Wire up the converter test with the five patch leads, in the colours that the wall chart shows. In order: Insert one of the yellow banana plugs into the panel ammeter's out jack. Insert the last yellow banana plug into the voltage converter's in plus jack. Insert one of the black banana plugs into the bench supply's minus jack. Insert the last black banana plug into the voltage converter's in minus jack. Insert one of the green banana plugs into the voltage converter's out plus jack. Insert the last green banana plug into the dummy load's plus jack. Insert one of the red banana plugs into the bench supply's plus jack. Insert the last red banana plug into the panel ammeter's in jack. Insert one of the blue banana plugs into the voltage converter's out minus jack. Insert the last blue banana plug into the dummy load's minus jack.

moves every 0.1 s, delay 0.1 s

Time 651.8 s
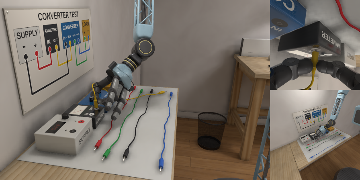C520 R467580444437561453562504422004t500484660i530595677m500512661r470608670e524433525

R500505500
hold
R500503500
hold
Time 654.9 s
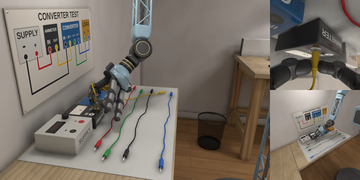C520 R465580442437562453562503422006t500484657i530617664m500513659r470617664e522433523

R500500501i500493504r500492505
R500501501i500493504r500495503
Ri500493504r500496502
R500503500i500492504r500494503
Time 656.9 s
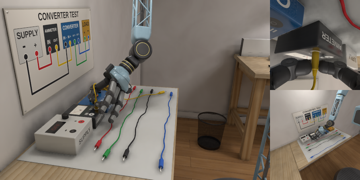C520 R465581442437562453562503422008t500483656i530595676m500515660r470595676e522434523

Rt500500499
R500500500t500497500m500502500
Rt500496500m500503500
Rt500496500
Rt500498500i500505497m500503500r500505497
R501499501t500499501i500517491r500517491
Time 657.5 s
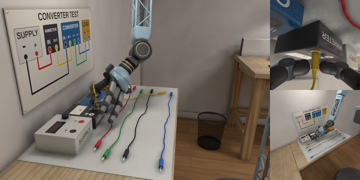C520 R464581442437562453562503422015t500479656i530595676m500518659r470595676e522434523

R505495504t500500502i500517491m500502501r500520488
R511490509500499499500t500499502i500516490r500519487
R518483515500497495500i500513491r500511491e513475517
R523479518500495491500i500511491r500510491e518468521
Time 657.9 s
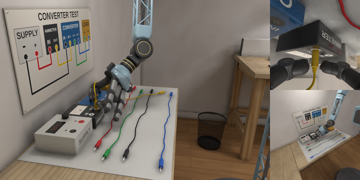C520 R466580443437562452563503422019t500478657i530612667m500520660r470614666e523432524

R522480518500493487500i500507493r500508493e520466521
R520485516500492485500i500504496r500505496e524476526
R518488515500491484500i500505496e535491541
R517491515500491484500r500503497e544510552
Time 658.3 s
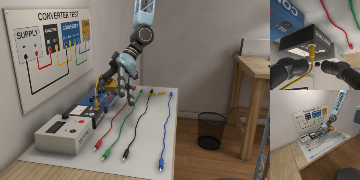C520 R475572450452570448568493427019t500477658i530620661m500520660r470622659e531420532

R516494515501492486500e550527556
R513495515502493487500
R513494513502493487500e547541545
R517494518503491484500e531527527
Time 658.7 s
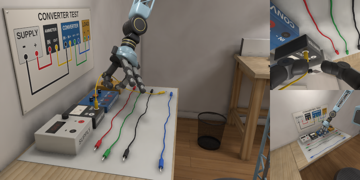C520 R482570455472579445573480435019t500477658i530625657m500520660r470625657e548427552

R523494520504488480500e511507509
R526495523505486477500e495494496
R527496525507485476500e481491485
R526498527510485476500e474491479
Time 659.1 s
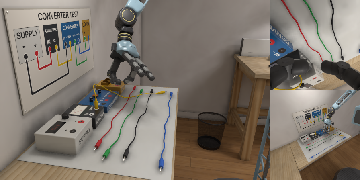C520 R491568463500585447575465444019t500477658i530625657m500520660r470625657e555432558

R525499529513485476500
R523502530515485478500
R520503531517485479500
R518506533520485482500
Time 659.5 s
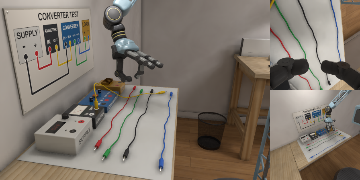C520 R503567475536586464572449452019t500477658i530625657m500520660r470625657e545428549

R516508534523485484500
R514511534525486488500
R512514534527487492500e464496451
R509519533528488498500e467498451
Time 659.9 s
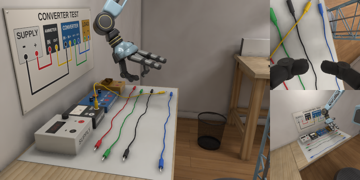C520 R509569487557582491569446452019t500477658i530625657m500520660r470625657e530425533

R508524530529490504500e469500450
R506527523526492509500e473500453
R504527516520494513500e479502461
R503526510514495513500e485504471
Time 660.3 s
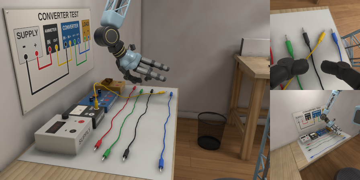C520 R513577501557577529576464445019t500477658i530625657m500520660r470625657e519425516

R502524506509497510500e489509479
R501520503505499507500e492510485
R500515502e496509493
R500508500
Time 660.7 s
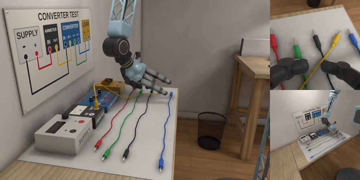C520 R514587505544578545582486445019t500477658i530625657m500520660r470625657e514428507

hold
R500501500
hold
hold
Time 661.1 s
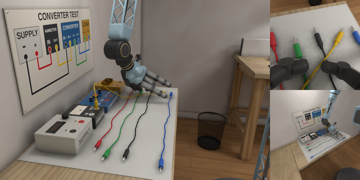C520 R514590505542578546582488445019t500477658i530625657m500520660r470625657e514429506

R503499501500503500500
R506498502500508500500
R510498503500513500500
R513498504500518500500
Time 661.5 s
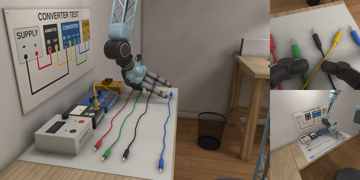C520 R515590505543578545581488442019t500477658i530625657m500520660r470625657e515429508

R517498505500523500500
R519498506500526500500e517504533
R521500507500527500500e521506538
R521501507499527499500e523504538
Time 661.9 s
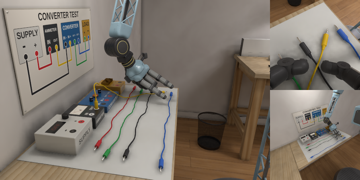C520 R522589507555578530559489420019t500477658i530625657m500520660r470625657e519429517

R519501507499525500500e521504533
R516501505499522500500e519503528
R513501504500517500500e515503521
R510502503500513500500e513502517
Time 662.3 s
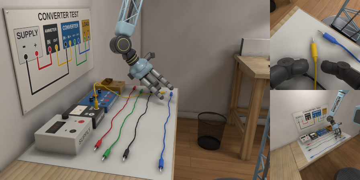C520 R529590509561578511532488406019t500477658i530625657m500520660r470625657e528431530

R506501502500509500500e510502513
R504500502500506500500
R502500501
hold
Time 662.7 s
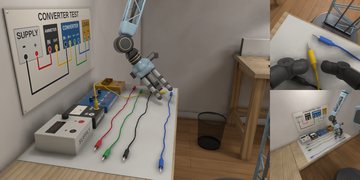C520 R532590510562578500515489402019t500477658i530625657m500520660r470625657e532431536

hold
hold
R501500500
R502502500
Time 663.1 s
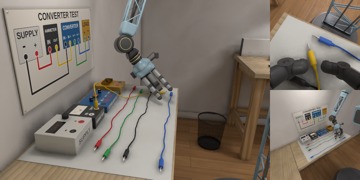C520 R533590510562578500514488402019t500477658i530625657m500520660r470625657e532432536

R503504501499500500500
R503505502
R504505502
R503505501
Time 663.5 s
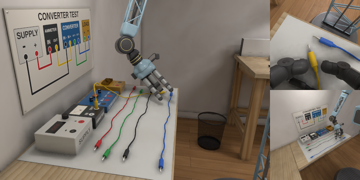C520 R534592510562578499514487402019t500477658i530625657m500520660r470625657e532433537

R503505500
R501506500
R501506500
R500505500
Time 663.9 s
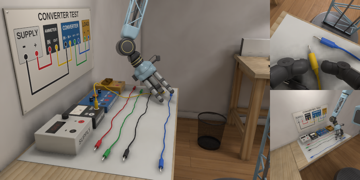C520 R535594510562578499514487402019t500477658i530625657m500520660r470625657e532434537

R500504500
R500504500
R500504500
R500499500
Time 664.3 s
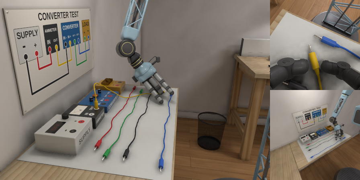C520 R535596511562578499514488402019t500478657i530625657m500520660r470625657e532436537

hold
Rt500499501
hold
R500500500
hold
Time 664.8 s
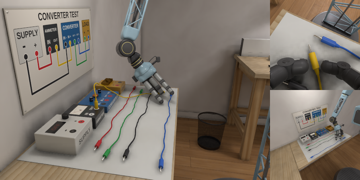C520 R535595511562578499514488402020t500477658i530625657m500520660r470625657e532436537

Rt500504500m500497500
Rt500505500m500495500
Rm500495500
Rt500504500m500495500
Rt500503500m500495500
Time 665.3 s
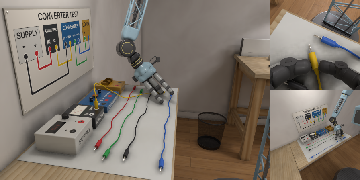C520 R535595510562578499514488402011t500481658i530625657m500516660r470625657e532436537

Rt500499500m500495500
Rt500502498i500498502m500495497r500497502
Rt500506496i500494505m500490494r500493506
Rt500510494i500493506m500486491r500493506
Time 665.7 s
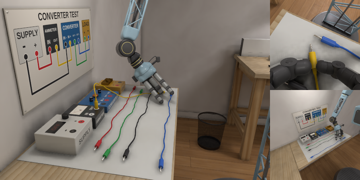C520 R535595510562578499514488402006t500482658i530624658m500512659r470623658e532436537

Rt500507496i500493506m500491495r500492506
Rt500504498i500492506m500496498r500492506
Rt500504497i500492506m500495497r500492506
R500500500500500499500t500505497i500492506m500493496r500492505
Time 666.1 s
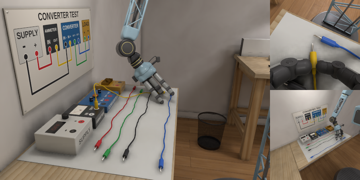C520 R535595510562578499514487402006t500482658i530614666m500512659r470616664e532436537

Rt500506496i500492505m500492495r500492505
Rt500507496i500495503m500490494r500492505
Rt500508495m500488493r500492505
Rt500509494i500496502m500487492
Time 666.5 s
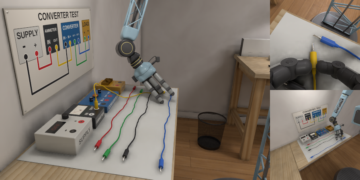C520 R535595510563578498514486402006t500482658i530606671m500512659r470614665e532436537

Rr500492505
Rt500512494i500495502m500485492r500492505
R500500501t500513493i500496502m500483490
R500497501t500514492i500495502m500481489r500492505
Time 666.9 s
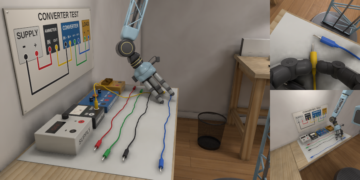C520 R535595510563578498514486402006t500483658i530601674m500512659r470613666e533436537

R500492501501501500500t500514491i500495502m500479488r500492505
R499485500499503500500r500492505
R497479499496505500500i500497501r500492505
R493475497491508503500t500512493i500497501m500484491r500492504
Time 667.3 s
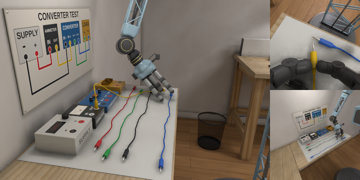C520 R534591510562578496512485402005t500483658i530596676m500512660r470604671e533433538

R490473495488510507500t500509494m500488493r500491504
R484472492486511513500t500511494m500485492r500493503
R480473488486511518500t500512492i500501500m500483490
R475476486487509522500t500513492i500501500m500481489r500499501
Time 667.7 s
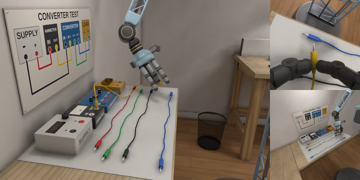C520 R529581507551583476502471404005t500483658i530593676m500512660r470595676e545425549

R473480484489508525500t500515491m500479487e549486533
R471484482491506526500
R471487480492505527500
R469488480493503527500
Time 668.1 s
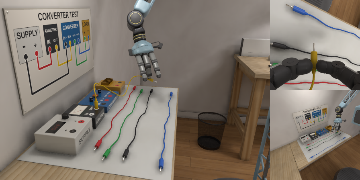C520 R518573500519590461505459409005t500484659i530595676m500512661r470595676e563418561

R469490480495503528500
R469492480497501528500
R469493479498500529500
R468495479499498528500
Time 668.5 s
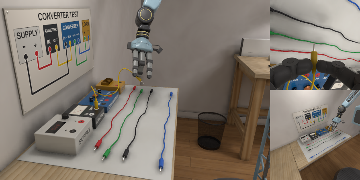C520 R505570493485589456519459411005t500484659i530595676m500512661r470594676e571416565

R468495478500496528500
R468497478502494528500e457488470
R467498478504493527500e453493466
R467502480505491526500
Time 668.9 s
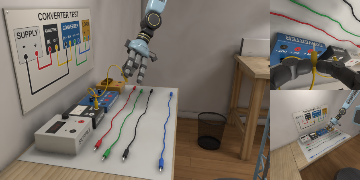C520 R491568484457578455538471412005t500484659i530595676m500512661r470594676e562413559

R468506481506489524500
R473510483506489521500
R477512485506489517500
R483515489505492512500
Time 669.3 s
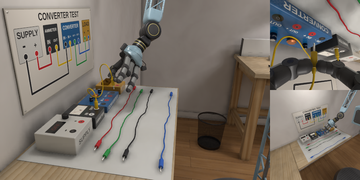C520 R479570477441566453556492418005t500484659i530595676m500512661r470594676e548418550

R487516493503495508500
R493515495501498504500
R496511497t500511492i500499500m500484490r500499500
R499505498500500501500t500508494i500497501m500489494r500497501
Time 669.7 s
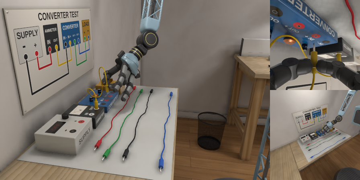C520 R474576474438562452562500422005t500484659i530594676m500512661r470594676e543426547

R499501500t500507495i500499501m500491495r500499501
hold
Ri500501500m500490494r500501500
hold
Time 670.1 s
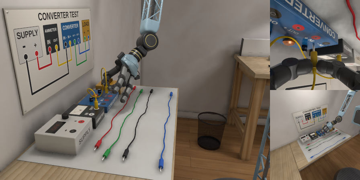C520 R474576474438562452562501422005t500484658i530593677m500512661r470593677e543428547

R500501500499500499500
R500503499497500499500
R499504499496500498500
R499505499495500498500e510512511
R499504500496500498500e510513510
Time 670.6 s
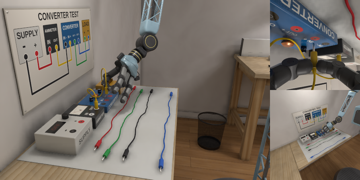C520 R474577474439561450562497422005t500484658i530594677m500512661r470594677e544430549

R500505500497500499500
R500505500
R500503499
R500504500
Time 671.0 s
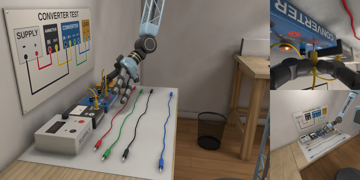C520 R473579474440560447562493422005t500484658i530594677m500512661r470594677e547435551

R500504500
R500504500
hold
hold
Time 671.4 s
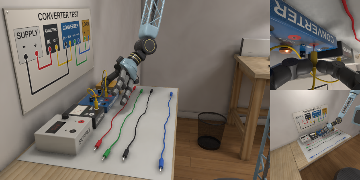C520 R473581474440560447562493422005t500484658i530594677m500512661r470594677e547436551

hold
Rt500509494i500501499m500487492r500501499
R500501500m500486492
hold
R500502500
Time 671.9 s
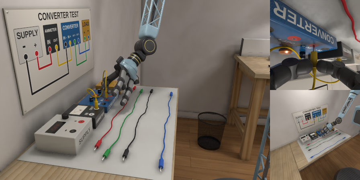C520 R473581474440560447562493422005t500484658i530594676m500512661r470594676e546436551

R500502500
R500503500
R500503500t500511493m500483490
R500504500t500513492m500481488
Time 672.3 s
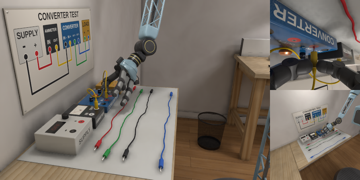C520 R473582474440560447562493422005t500484658i530595676m500512661r470594676e546437551

R500504500t500514490m500478485
R500505500t500516489m500475483
R500504500t500518488m500473481
R500505500t500519487m500472479
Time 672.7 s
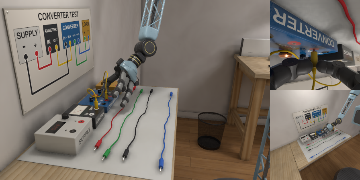C520 R473583474440560447562493422005t500484658i530595676m500512661r470594676e546438551

R500505500
R500506499
R500506499
R500507500
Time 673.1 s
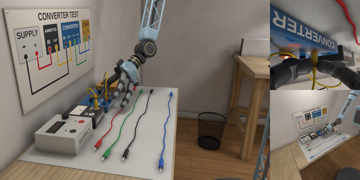C520 R473584474440560447562493422005t500484658i530595676m500512661r470594676e546439551

hold
hold
R501503500
R501501500t500514491m500477486
Rt500505497m500492496
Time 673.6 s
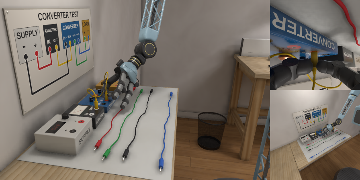C520 R473584474440560447562493422005t500484658i530595676m500512661r470594676e546439551

R500500500t500499500m500500501
Rm500501500
Rt500499500
Rt500498500m500502500
